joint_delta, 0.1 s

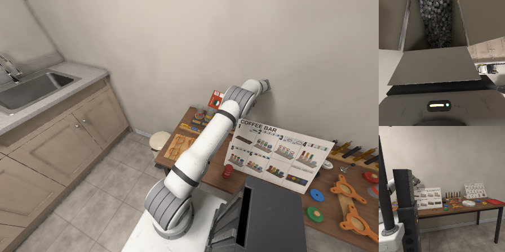R joints 106 60 51 49 92 60, 39 -682 227, 80 7 -60, -8 100 0, 51. Torso joints 476. Base. Head -66 47. Camera -44 77 757, 28 -62 -73, -91 -41 0

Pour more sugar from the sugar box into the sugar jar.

R487480521468470508495 B500500500 E500500
